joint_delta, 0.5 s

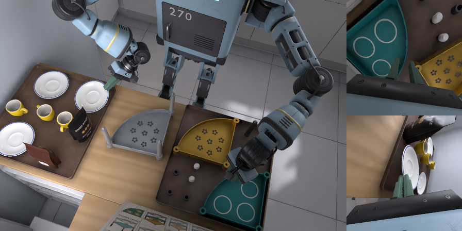R joints 103 26 -138 129 37 -100 65, 382 -255 945, 62 -49 -61, 48 -38 79, 3. L joints 81 47 -85 74 83 -74 -15, 547 345 941, 11 -9 -99, -67 -74 -1, 26. Torso joints 520. Base. Camera 912 201 1931, -46 -13 -88, -37 93 5

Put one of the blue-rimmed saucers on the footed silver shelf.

R512393520538452511446497 L501501500501500500501500 B500500500
